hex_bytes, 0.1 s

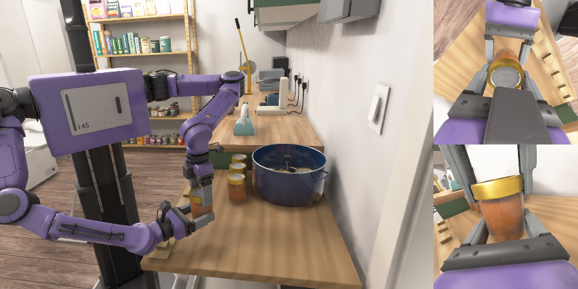R -66 497 685, 81 0 58, 58 0 -81, 72. L -71 437 681, 0 100 1, -53 -1 85, 71. Base. Camera 586, -2 36 93, 100 5 0

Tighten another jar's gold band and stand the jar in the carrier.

80080080080080080059D8008008007FC808A7049F800800800
